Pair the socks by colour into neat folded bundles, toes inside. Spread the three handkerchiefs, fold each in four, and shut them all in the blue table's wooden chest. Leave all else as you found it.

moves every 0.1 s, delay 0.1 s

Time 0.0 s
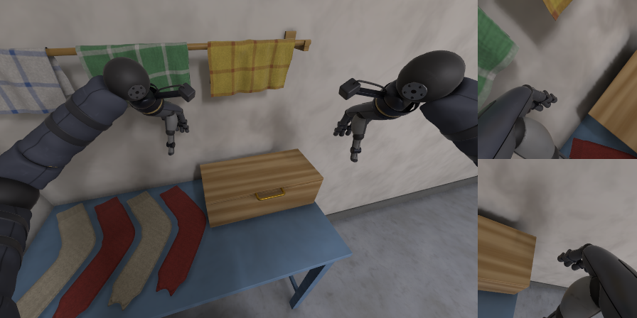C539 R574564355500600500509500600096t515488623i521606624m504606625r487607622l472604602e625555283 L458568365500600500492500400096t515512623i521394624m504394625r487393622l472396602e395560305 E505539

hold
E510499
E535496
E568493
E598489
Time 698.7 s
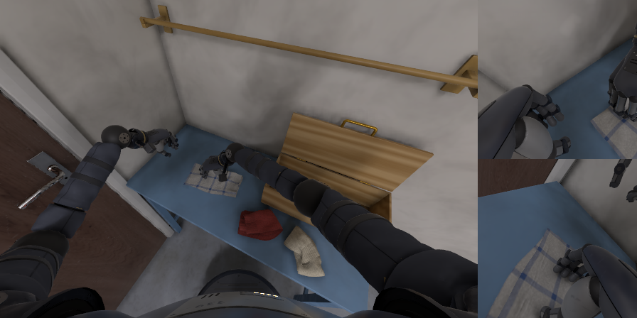C551 R473671363499600501403498525054t515512624i521581625m504581625r487581622l472584610e550599305 L434636374514599508455514412024t515473624i521434625m504434626r487434622l472431609e396604273 E500552

hold
hold
R500502499
R500503500
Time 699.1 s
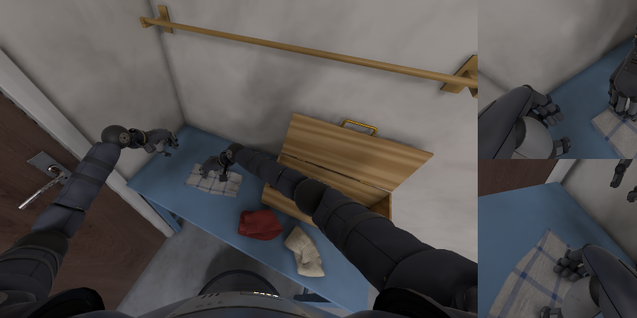C551 R474671363499600501403498525054t515512624i521581625m504581625r487581622l472584610e550599305 L434636374514599509455514412024t515473624i521434625m504434626r487434622l472431609e397604273 E500552

R500504500
R500505500
hold
Rt500502500
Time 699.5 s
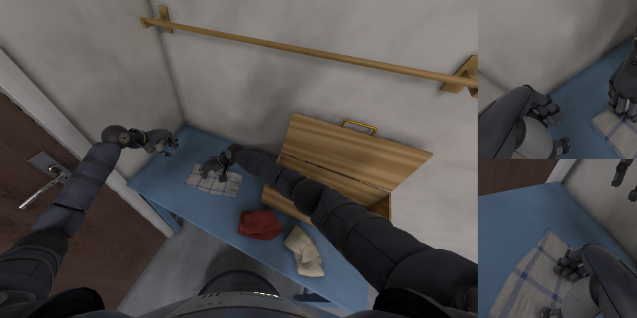C551 R473672363499600501403499525055t515511624i521581625m504581625r487581622l472584610e548599305 L434636374514599509455514412024t515473624i521434625m504434626r487434622l472431609e396604273 E500552

hold
Rt500503501
hold
R501506500
Rt500504500
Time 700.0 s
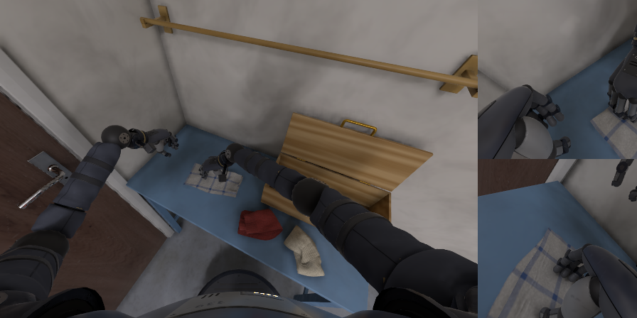C551 R473672364499600501403499525056t515510625i521581625m504581625r487581622l472584610e548599305 L434636374514599509455514412024t515473624i521434625m504434626r487434622l472431609e396604273 E500552

hold
R502506499i500498500m500499500r500494500l500494500
Rt500508500i500496500m500498500
Rt500510499i500495500m500497500
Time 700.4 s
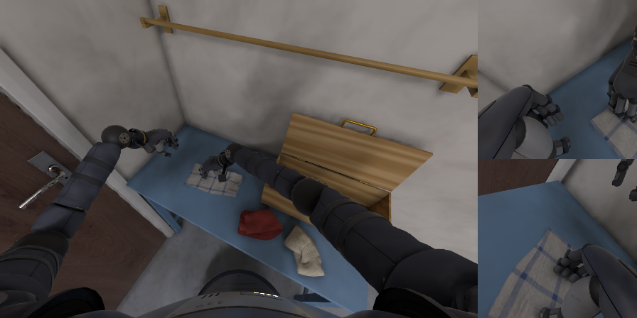C551 R473672363499600501403499525054t515511625i521579625m504581625r487577622l472579610e548599305 L434636374514599509455514412024t515473624i521434625m504434626r487434622l472431609e396604273 E500552

Rt500509500r500498500l500498500
Rt500506500m500498500r500497500l500497500
Ri500498500m500498500r500496500l500496500
Rm500498500
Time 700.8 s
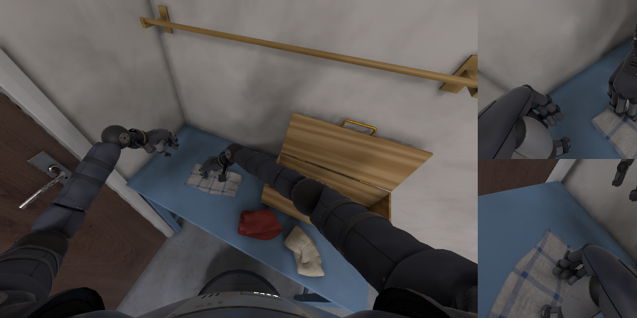C551 R473672363499600501403499525047t515514624i521576625m504578625r487573622l472575610e548599305 L434636374514599509455514412024t515473624i521434625m504434626r487434622l472431609e396604273 E500552

Rt501506500i500497500m500498500l500498500
Rt501513498i500494499m500496499r500499500l500498500
R501505500t502521496i500490498m500494499r500499500
R501504500t502522496i500490498m500494499r500498500l500498500
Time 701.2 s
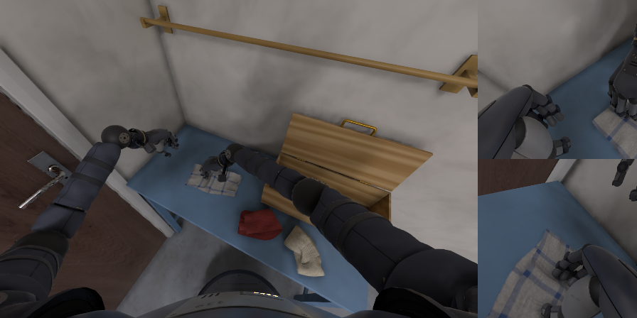C551 R473672363499600501403499525032t515524623i521569625m504573624r488571622l472573610e548599305 L434636374514599509455514412024t515473624i521434625m504434626r487434622l472431609e396604273 E500552

Rt501516497i500492499m500494500r500496500l500496500
R502503499t501509498i500493499m500494500r500494500l500495500
R502504499t500506499i500494499m500494500r500494500l500494500
R502505500t500505499i500495499m500495500r500495500l500495500
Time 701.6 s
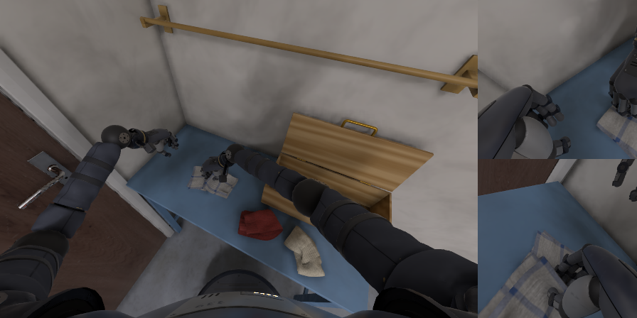C551 R473672363498600501403498524007t517540620i521560623m504565623r488565622l472568610e548599305 L434636374514599509455514412024t515473624i521434625m504434626r487434622l472431609e397604273 E500552

Rt500504499i500495499m500496500r500495500l500495500
R502505500t500504499m500497500l500496500
Rt500504499i500496500m500497500r500497500l500497500
R503505499t500505499i500496500r500497500l500497500
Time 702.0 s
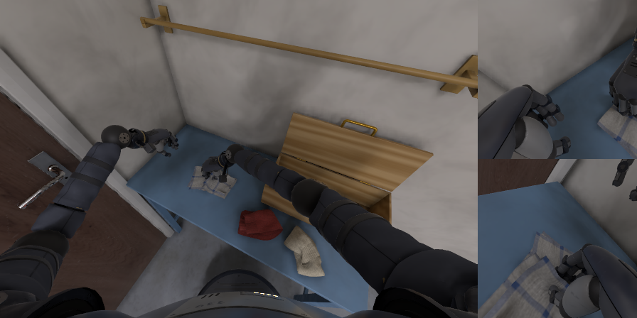C551 R473672363498600501403498525002t516542620i521558623m504561623r488561622l472562610e548599305 L434636374514599509455514412024t515473624i521434625m504434626r487434622l472431609e397604273 E500552

R503506499i500495499m500497500
Rt501506498i499494499m500497500r500497500l500497500
R503506499t501507498m500497500
Ri500493499m500497500
Rt501508497i500493498m500497499r500498500l500498500
Rt501509497i500492498m500496499r500497500l500498500 L500500501
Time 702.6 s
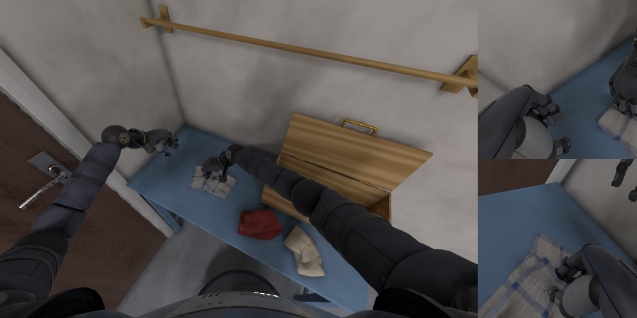C551 R473672364498600501403497525000t516542621i521557624m504558624r488556622l472558610e548599305 L434636374514599509455514412024t515473624i521434625m504434626r487434622l472431609e397604273 E500552

Rl500498500
hold
Rt501510496i499491497m500496499l500498500
R503506499t501511496r500499499
hold
R503506499500500500500r500499500
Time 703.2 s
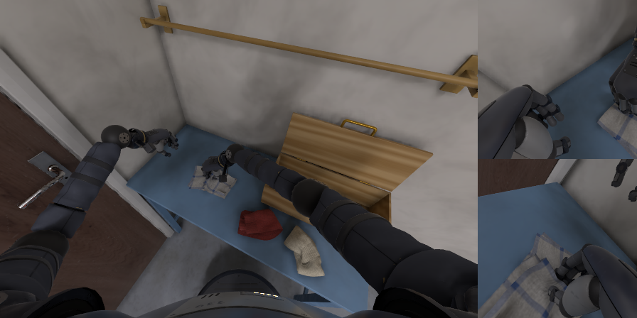C551 R473672363498600501403497525000t516542622i520557625m504556624r487553621l472555610e548599305 L434636374514599509455514412024t515473624i521434625m504434626r487434622l472431609e396604273 E500552

Ri500490497r500499500
hold
Rt501512496m501496499l500499500
Rr500499500
R500501500500500500500t501514495i499488496
R501503500500500499500t501515494m500495498r500498500l500499500
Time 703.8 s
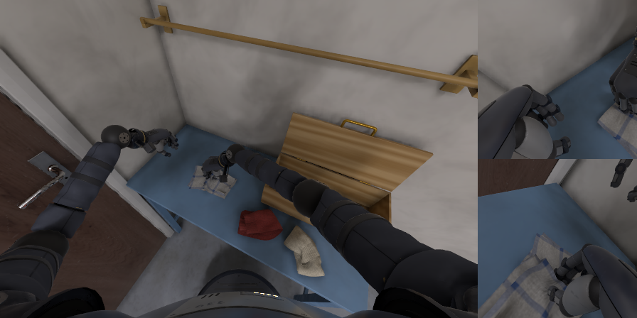C551 R473672363497600501403497525000t516542622i521557625m504556625r487552622l472554610e549600305 L434636374514599509455514412024t515473624i521434625m504434626r487434622l472431609e396604273 E500552

R502505499t501516493i499487495m500495498
R503504499l500499500e503497503
R503504499m500495498e503496504
R502504499499500499500
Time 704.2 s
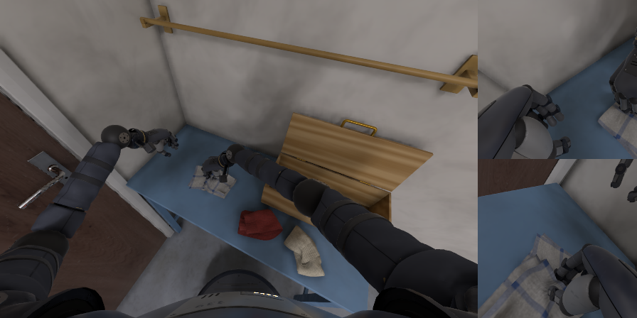C551 R473672364497600502403497525000t516542622i521557626m504555624r487551622l472553610e550598306 L434636374514599509455514412024t515473624i521434625m504434626r487434622l472431609e397604273 E500552

R502504499i500486495l500499500
Rr500499500
hold
hold
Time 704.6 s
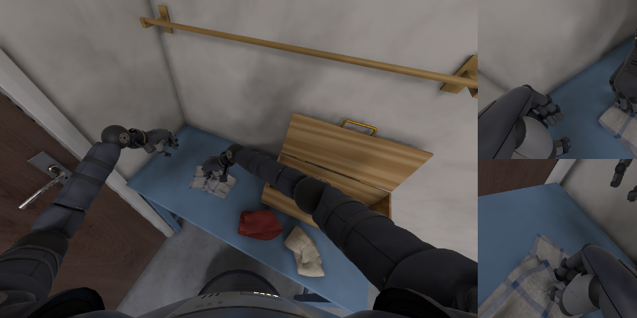C551 R473672363497600501403497525000t516542622i522556626m504555625r487550622l472552610e549598306 L434636374514599509455514412024t515473624i521434625m504434626r487434622l472431609e397604273 E500552

Rm501495498
R502503499
R502501499t501517493
R501499499
R501498499e505496504
R501497500r500499500l500499500e505494505
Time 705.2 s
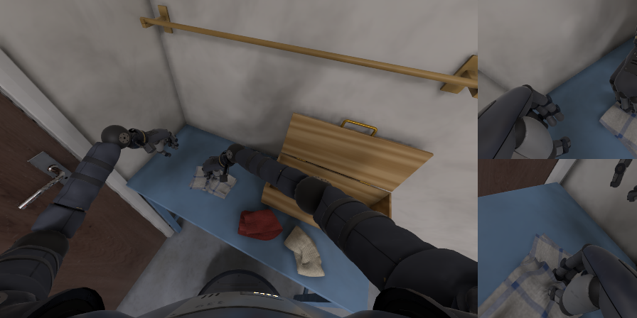C551 R473672363498600501403498525000t516543622i522556626m505554625r487550622l472552610e550598306 L434636374514599508455514412024t515473624i521434625m504434626r487434622l472431609e397604273 E500552

R500496501m500494498e503495503
R499495500e504495504
R500493499i498486495e506494505
R501491500e507494505
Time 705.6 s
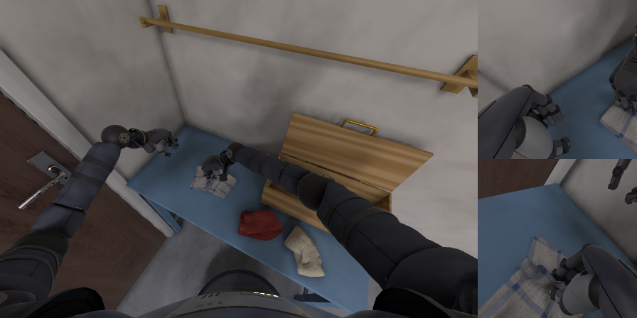C551 R473669363498600501403498525000t516543622i522555626m504554625r487549622l472551610e553595308 L434636374514599508455514412024t515473624i521434625m504434626r487434622l472431609e397603273 E500552

R500489500t502517493
R500487499r500499500
R500484500l500499500
R500483500m500494497
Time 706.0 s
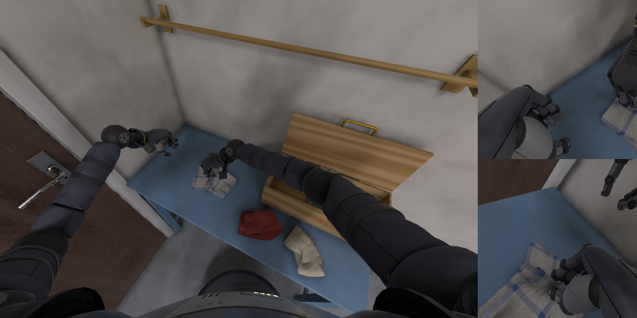C551 R473664363498600501403498525000t515543623i523555626m504554625r487549622l472551610e556593310 L434636374514599508455514412024t515473624i521434625m504434626r487434622l472431609e396603273 E500552

R500482500t502518492i497486494
R500481500
R500479500
R500478500
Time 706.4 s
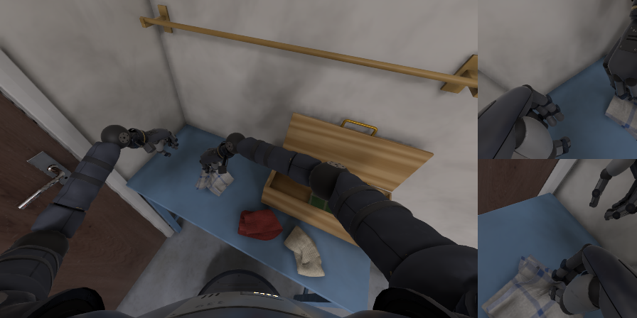C551 R473657363498600501403498525000t515543623i521555626m504553625r487548622l472550610e559590312 L434636374514599508455514412024t515473624i521434625m504434626r487434622l472431609e396604273 E500552

R500477500
R500478500e507488506
R500478500
R500477500
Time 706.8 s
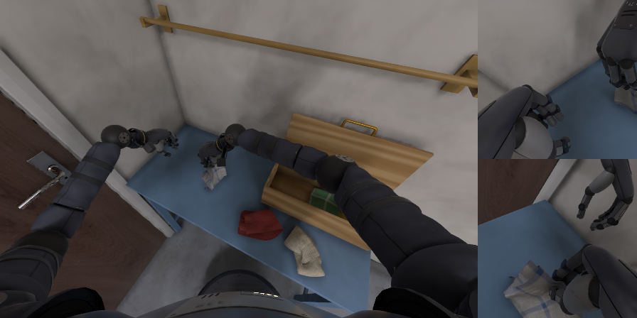C551 R473646363498600501403498525000t514543623i520555626m504553625r487548622l472550610e563585315 L434636374514599508455514412024t515473624i521434625m504434626r487434622l472431609e396603273 E500552

R500478500
R500479500
R500480500
R500484500
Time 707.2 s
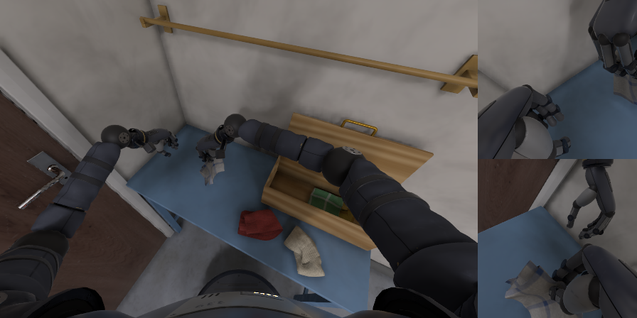C551 R473636363498600501403498525000t514543623i520555626m504553625r487548622l472550610e565581316 L434636374514599508455514412024t515473624i521434625m504434626r487434622l472431609e396604273 E500552

R500492499
hold
R500500500
hold
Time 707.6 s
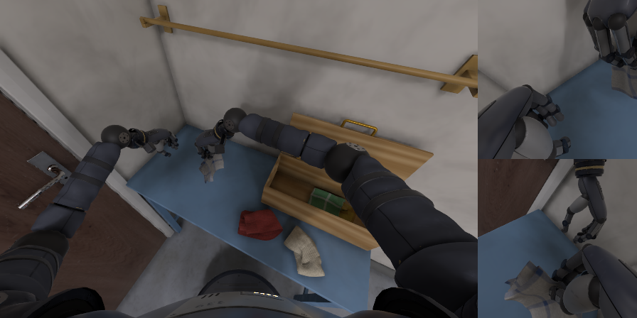C551 R473633363498600501403498525000t514543623i520555626m504553625r487548622l472550610e565580317 L434636374514599508455514412024t515473624i521434625m504434626r487434622l472431609e396604273 E500552

hold
hold
hold
hold
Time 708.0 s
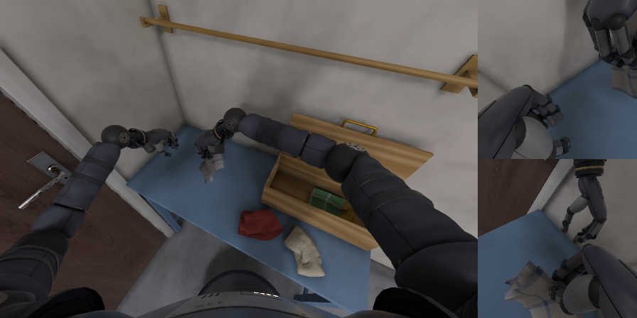C551 R473633363498600501403498525000t514543623i520555626m504553625r487548622l472550610e565580317 L434636374514599508455514412024t515473624i521434625m504434626r487434622l472431609e396604273 E500552

hold
hold
hold
hold
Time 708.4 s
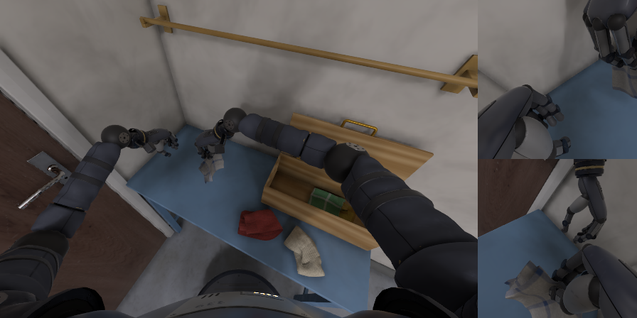C551 R473633363498600501403498525000t514543623i520555626m504553625r487548622l472550610e565580317 L434636374514599508455514412024t515473624i521434625m504434626r487434622l472431609e396604273 E500552

hold
hold
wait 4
R505494499500501500500
R511487497500502500500
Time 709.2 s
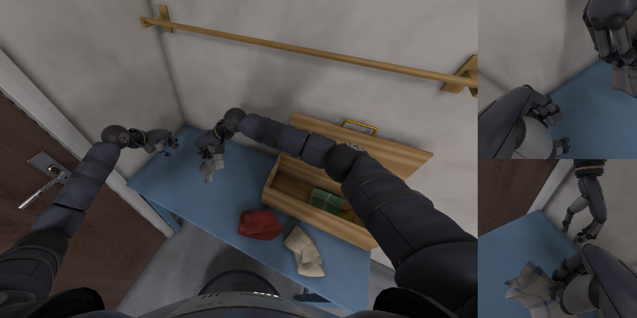C551 R473633363498600501403498525000t514543623i520555626m504553625r487548622l472550610e566580317 L434636374514599508455514412024t515473624i521434625m504434626r487434622l472431609e397604273 E500552

R518480495500503499500
R523476494500503499500e527486501
R525476494500503499500
R525478494499503499500
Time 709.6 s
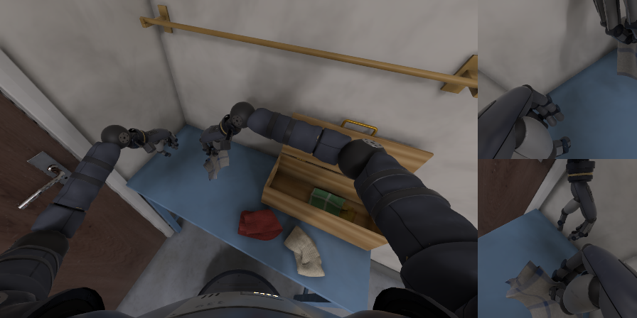C551 R482624361499600501404499529000t514543623i520555626m504553625r487548622l472550610e577575317 L434636374514599508455514412024t515473624i521434625m504434626r487434622l472431609e396604273 E500552

R525480494499503500500
R526483494499502500500
R528488494499502499500
R529492494499503499500
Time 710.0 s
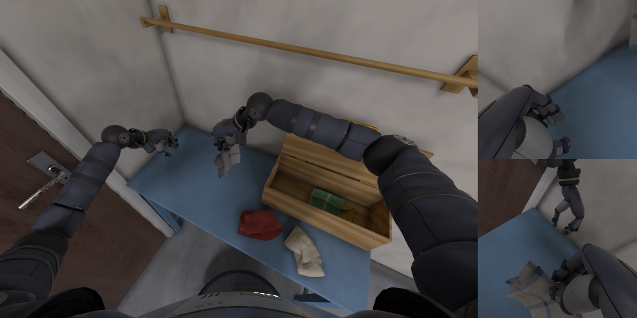C551 R493616358499600500406499533000t514543623i520555626m504553625r487548622l472550610e589572315 L434636374514599508455514412024t515473624i521434625m504434626r487434622l472431609e397604273 E500552

R529494494500503499500
R530495493500502499500
R531496494499502499500
R532496494499502499500e527493486
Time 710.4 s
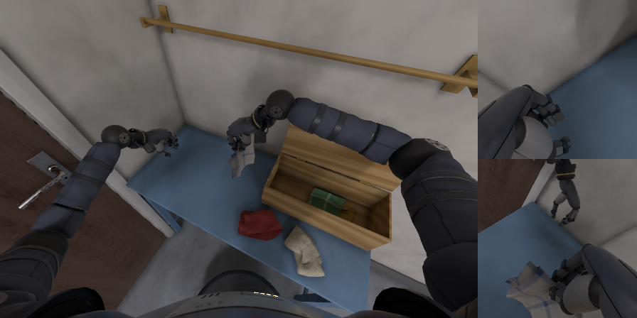C551 R507613356501600500407501537000t514543623i520555626m504553625r487548622l472550610e600570309 L434636374514599508455514412024t515473624i521434625m504434626r487434622l472431609e397604273 E500552

R532496494499502499500
R533497494499502499500
R533498493499502499500
R533498493500502499500
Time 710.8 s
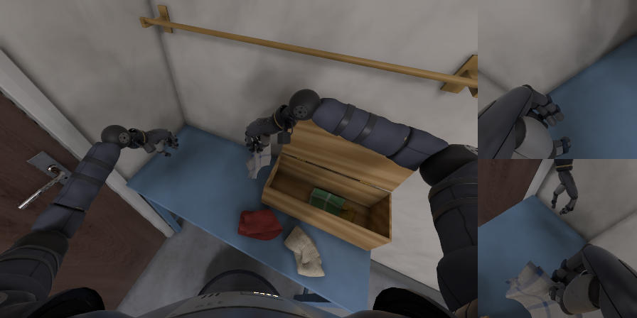C551 R521611353502600499408502540000t514543623i520555626m504553625r487548622l472550610e612568302 L434636374514599508455514412024t515473624i521434625m504434626r487434622l472431609e396604273 E500552

R533498492
R532499491499501499500
R531500491499502499500
R531501491499502499500
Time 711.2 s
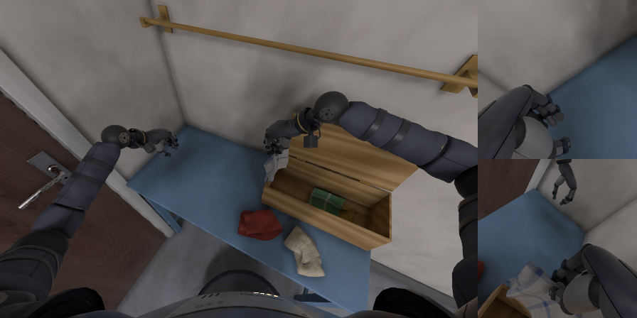C551 R536611349503600499409503542000t514543623i520555626m504553625r487548622l472550610e621566293 L434636374514599508455514412024t515473624i521434625m504434626r487434622l472431609e396604273 E500552

R531502490499501498500
R531503489e518490478
R531505489499501499500
R531505489499501499500
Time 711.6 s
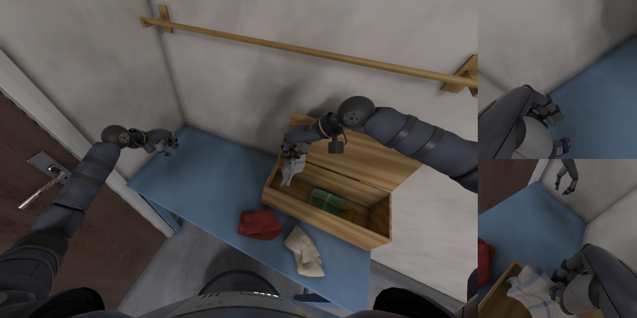C551 R550612345505600498410505544000t514543623i520555626m504553625r487548622l472550610e630563283 L434636374514599508455514412024t515473624i521434625m504434626r487434622l472431609e396604273 E500552

R530506489499501498500
R530507489499501498500
R529508488499501498500
R529509488499500498500
